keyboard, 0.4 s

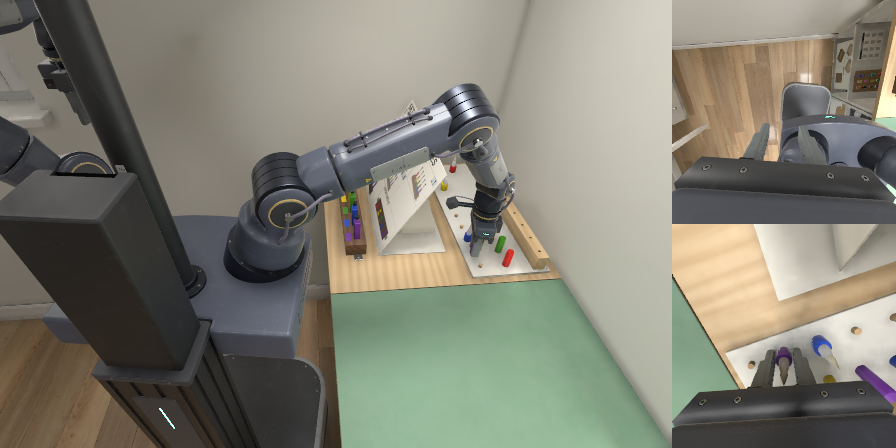R 367 778 760, 0 100 0, 18 0 98, 25. L -522 383 778, 0 100 0, 100 0 -9, 40. Base. Camera 806, -1 67 74, 100 2 0

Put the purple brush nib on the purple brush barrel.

R> r9 s1 q1 x14
